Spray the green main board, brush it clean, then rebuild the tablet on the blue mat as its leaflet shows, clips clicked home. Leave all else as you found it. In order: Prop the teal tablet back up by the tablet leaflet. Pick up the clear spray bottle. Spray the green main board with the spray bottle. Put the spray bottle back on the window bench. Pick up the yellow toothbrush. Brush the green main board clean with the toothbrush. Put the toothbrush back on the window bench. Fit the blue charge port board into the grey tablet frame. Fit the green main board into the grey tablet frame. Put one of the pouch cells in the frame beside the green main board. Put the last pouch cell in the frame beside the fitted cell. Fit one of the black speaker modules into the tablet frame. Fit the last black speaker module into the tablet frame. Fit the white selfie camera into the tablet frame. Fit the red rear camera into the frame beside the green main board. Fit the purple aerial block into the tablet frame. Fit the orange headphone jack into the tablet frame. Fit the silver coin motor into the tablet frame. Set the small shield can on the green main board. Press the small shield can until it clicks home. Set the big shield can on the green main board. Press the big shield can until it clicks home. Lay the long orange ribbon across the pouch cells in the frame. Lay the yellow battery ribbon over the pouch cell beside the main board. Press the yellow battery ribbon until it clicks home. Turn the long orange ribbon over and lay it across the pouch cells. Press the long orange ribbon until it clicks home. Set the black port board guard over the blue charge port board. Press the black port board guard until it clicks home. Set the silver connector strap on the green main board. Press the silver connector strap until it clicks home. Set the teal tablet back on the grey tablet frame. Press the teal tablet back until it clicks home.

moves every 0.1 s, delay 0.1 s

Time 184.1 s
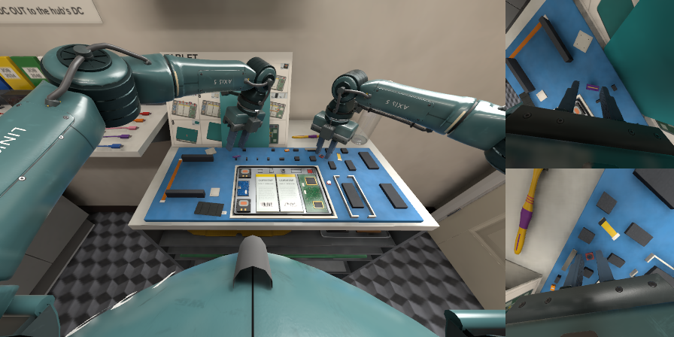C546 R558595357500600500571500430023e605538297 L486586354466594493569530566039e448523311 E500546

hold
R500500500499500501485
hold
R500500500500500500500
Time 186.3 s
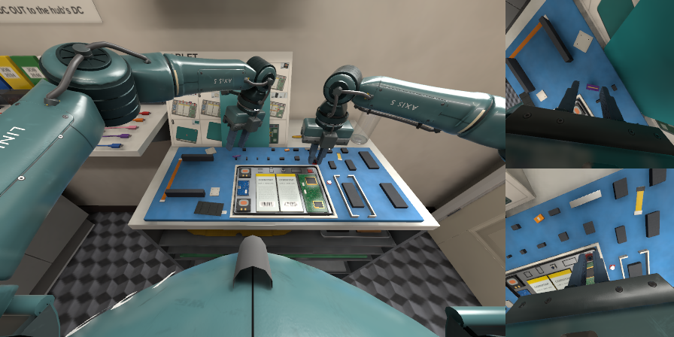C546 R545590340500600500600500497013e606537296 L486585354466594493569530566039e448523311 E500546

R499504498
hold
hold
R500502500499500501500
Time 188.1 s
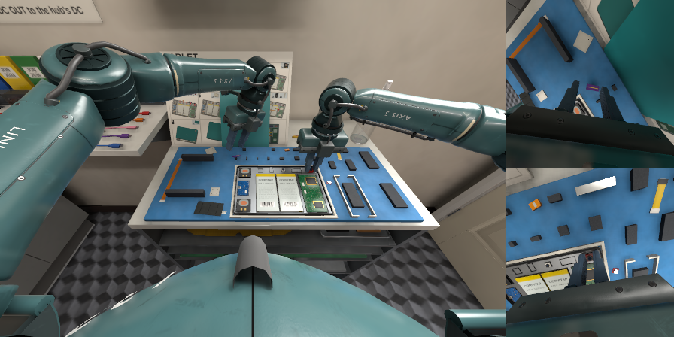C546 R544594339499600500600501501013e607538296 L486585354466594493569530566039e448523311 E500546

hold
R500499500
R500498500
R500498500
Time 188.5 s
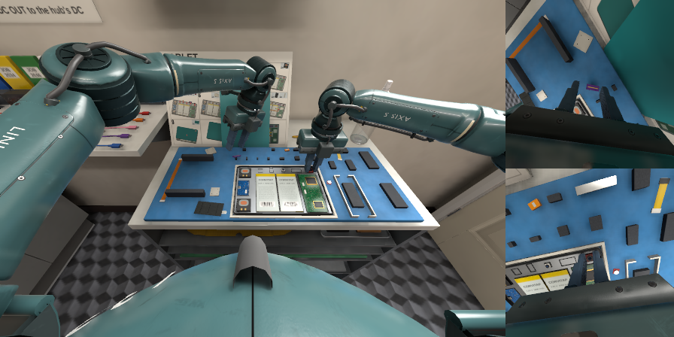C546 R544594339499600500600501501013e607539296 L486585354466594493569530566039e448523310 E500546

hold
R500501500
R500502500
R500502500
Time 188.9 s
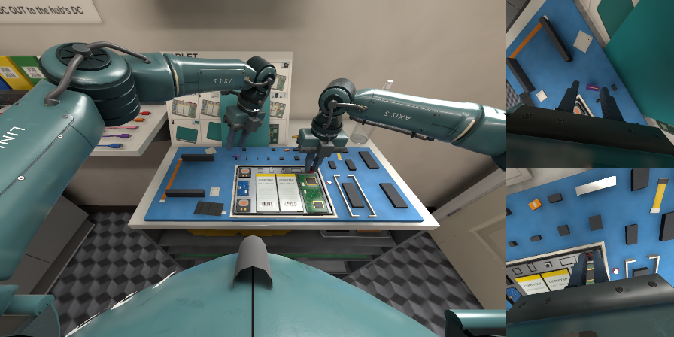C546 R544594339499600500600501501013e607539296 L486585354466594493569530566039e448523311 E500546

hold
R500501500
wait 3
R500501500500500500510
R500501500500500500505
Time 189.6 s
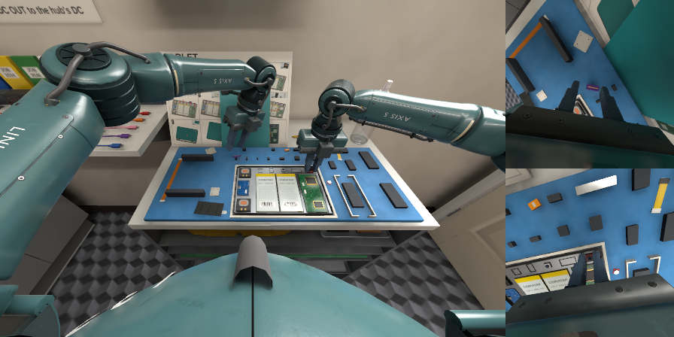C546 R544594339499600500600501501013e607539296 L486585354466594493569530566039e448523311 E500546

hold
hold
R500496500 L501502500499500501494
R500488500e501491499 L501505500497501503500
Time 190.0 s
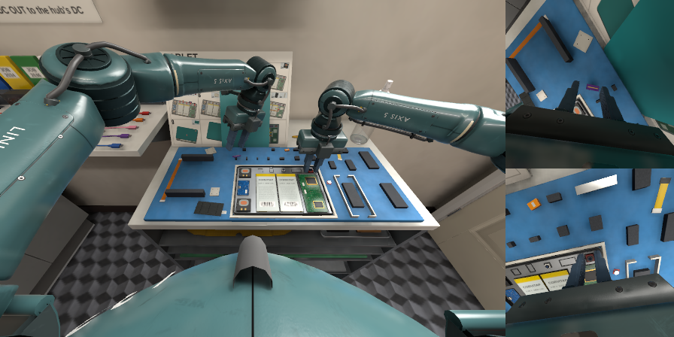C546 R544594339499600500600501501018e607539296 L486585354466594493569530566039e448523311 E500546

R503477499500503500500 L501510500496501504500
R509468496500508500500 L501514500
R519463491500517500500 L501514500
R531461485500529500500 L500512500
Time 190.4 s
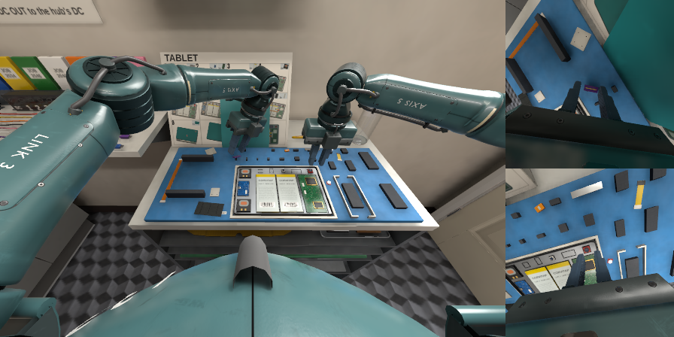C546 R548582337499600500599501488018e610533293 L487591354462592489568535564033e452527311 E500546

R539466481500536500500 L500508500
R543472479500539500500
R543479479500540500503 L500501500500500500487
R544484479500540500500
